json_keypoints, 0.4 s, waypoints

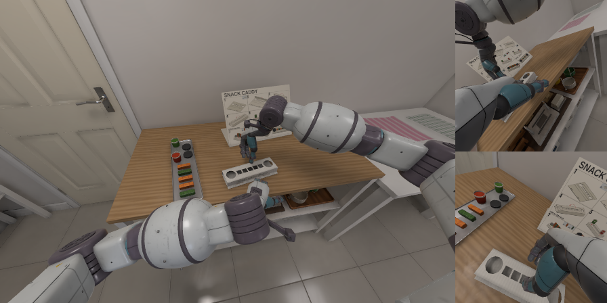R 668 -250 892, -32 11 -94, 95 7 -31, 39, tips 21 28 153, 30 88 155, 6 88 155. L 448 -197 858, 9 -7 -99, -83 55 -11, 30, tips 96 -96 113, 29 -160 137, 5 -134 154. Camera 218 -23 1389, 70 -20 -68, -27 -96 0
{"right": {"points": [706.5, -263.4, 1004.9, 640.0, -252.3, 901.3, 696.2, -247.9, 882.7], "thumb": [21.4, 28.0, 153.3], "index": [29.7, 87.7, 154.8], "middle": [5.8, 87.9, 154.7]}, "left": {"points": [437.1, -189.1, 977.0, 427.0, -183.4, 855.0, 468.4, -210.9, 860.5], "thumb": [96.4, -96.4, 113.1], "index": [29.2, -159.8, 136.6], "middle": [5.3, -133.7, 154.0]}}

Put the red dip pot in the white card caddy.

{"right": {"points": [706.5, -263.4, 1004.6, 639.8, -252.3, 901.1, 696.3, -247.9, 882.4], "thumb": [21.6, 27.9, 153.4], "index": [29.7, 87.9, 154.9], "middle": [5.9, 88.0, 154.6]}, "left": {"points": [437.3, -189.0, 977.0, 405.2, -168.8, 852.0, 490.8, -225.6, 863.5], "thumb": [26.3, 12.1, 152.4], "index": [21.9, -130.0, 152.5], "middle": [8.1, -53.4, 96.9]}}
